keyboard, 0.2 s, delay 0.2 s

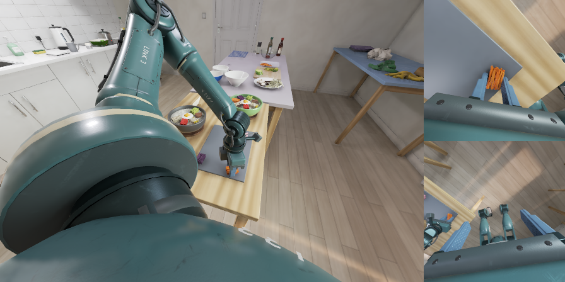R 349 113 86, 0 100 0, 60 0 -80, 110. L 72 442 317, 1 100 0, 14 0 -99, 30. Base. Head 53 43. Camera 463, 0 68 73, 100 0 0

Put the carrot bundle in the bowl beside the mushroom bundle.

L> r6 x3
